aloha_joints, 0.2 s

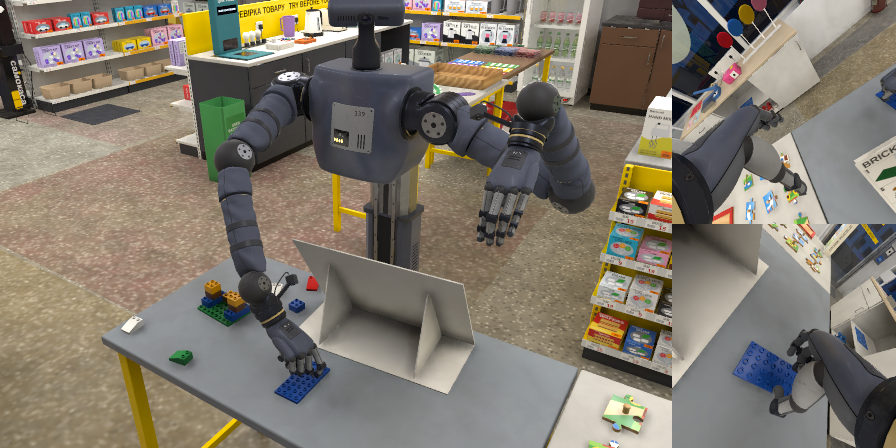R joints 79 -10 -144 51 0 24 93, 517 120 30, 0 0 -100, 3 100 0, 33, tips 15 14 110, 16 81 110, 6 43 74, -10 40 66, -22 39 60. L joints -3 67 48 119 78 -103 12, 381 478 442, 0 0 -100, -100 0 0, 96, tips 15 12 123, 21 -106 124, 4 -106 125, -13 -107 122, -28 -104 102. Torso joints 777. Base. Camera 1286 760 907, -73 -51 -45, -56 83 -2
[-0.050, 1.175, 0.840, 2.083, 1.354, -1.805, 0.210, 1.00, 0.015, 0.012, 0.123, 0.021, -0.106, 0.124, 0.004, -0.106, 0.125, -0.013, -0.107, 0.122, -0.028, -0.104, 0.102, 1.381, -0.174, -2.511, 0.892, 0.003, 0.410, 1.617, 0.35, 0.015, 0.014, 0.110, 0.016, 0.081, 0.110, 0.006, 0.043, 0.074, -0.010, 0.040, 0.066, -0.022, 0.039, 0.060, 0.777, 0.000, 0.000, 0.000]

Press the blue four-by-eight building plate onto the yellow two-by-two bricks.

[-0.051, 1.173, 0.841, 2.083, 1.353, -1.805, 0.207, 1.00, 0.015, 0.012, 0.123, 0.021, -0.106, 0.124, 0.004, -0.106, 0.125, -0.013, -0.107, 0.122, -0.028, -0.104, 0.102, 1.349, -0.181, -2.494, 0.841, -0.033, 0.448, 1.599, 0.35, 0.015, 0.013, 0.110, 0.016, 0.081, 0.110, 0.006, 0.043, 0.073, -0.010, 0.040, 0.065, -0.021, 0.039, 0.060, 0.778, 0.000, 0.000, 0.000]
